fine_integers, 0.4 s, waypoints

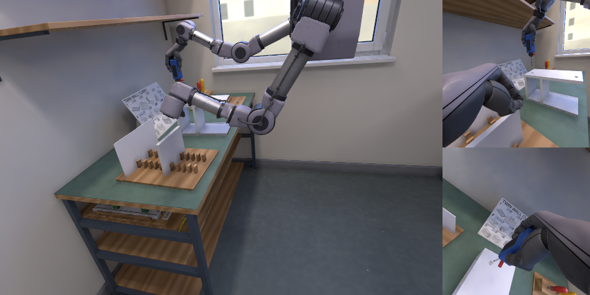R 743 -231 1193, 0 0 -100, 100 1 0, 35, tips 18 22 124, 23 72 125, 5 71 125, -13 70 122, -32 67 109. L 583 98 1057, -3 -66 -75, -76 50 -42, 0, tips 14 -38 123, 20 -48 125, 5 -50 124, -11 -51 122, -37 -88 109. Base. Camera 90 1037 1417, 29 -83 -47, -96 -27 -11
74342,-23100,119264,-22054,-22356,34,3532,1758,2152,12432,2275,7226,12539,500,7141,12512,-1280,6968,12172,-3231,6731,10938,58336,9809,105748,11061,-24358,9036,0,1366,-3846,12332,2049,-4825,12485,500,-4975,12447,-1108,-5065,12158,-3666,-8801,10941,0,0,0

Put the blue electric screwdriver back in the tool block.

74396,-23117,119327,-22059,-22362,41,2087,1932,6052,10930,2076,4933,11840,500,5932,12114,-1281,6378,11975,-3269,6708,10937,58384,9819,105739,11062,-24359,9033,0,1399,-4139,12282,2048,-5013,12479,500,-4872,12456,-1152,-5055,12160,-3700,-8828,10932,24,-42,-1
